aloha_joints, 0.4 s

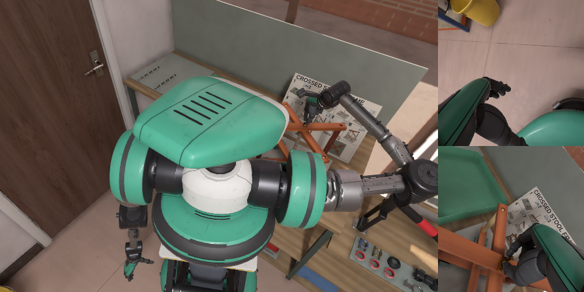R joints 114 83 -100 122 80 -72 37, 434 -303 1147, -8 0 -100, 99 7 -8, 2, tips 14 35 123, 16 60 125, 7 44 69, -10 41 61, -21 40 56. L joints -4 9 19 11 2 -17 91, -5 332 445, 5 -47 -88, 40 -80 45, 96, tips 15 12 123, 21 -106 124, 4 -106 125, -13 -107 122, -28 -104 102. Torso joints 355. Base. Camera -363 -20 1829, 66 4 -75, 13 -99 6
[-0.076, 0.151, 0.327, 0.191, 0.041, -0.295, 1.581, 1.00, 0.015, 0.012, 0.123, 0.021, -0.106, 0.124, 0.004, -0.106, 0.125, -0.013, -0.107, 0.122, -0.028, -0.104, 0.102, 1.986, 1.457, -1.748, 2.133, 1.395, -1.259, 0.647, 0.02, 0.014, 0.035, 0.123, 0.016, 0.060, 0.125, 0.007, 0.044, 0.069, -0.010, 0.041, 0.061, -0.021, 0.040, 0.056, 0.355, 0.000, 0.000, 0.000]

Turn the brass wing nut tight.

[-0.076, 0.151, 0.327, 0.191, 0.041, -0.295, 1.581, 1.00, 0.015, 0.012, 0.123, 0.021, -0.106, 0.124, 0.004, -0.106, 0.125, -0.013, -0.107, 0.122, -0.028, -0.104, 0.102, 2.053, 1.463, -1.817, 2.124, 1.431, -1.232, 0.574, 0.05, 0.015, 0.032, 0.124, 0.015, 0.061, 0.125, 0.007, 0.044, 0.072, -0.010, 0.040, 0.064, -0.021, 0.039, 0.058, 0.355, 0.000, 0.000, 0.000]
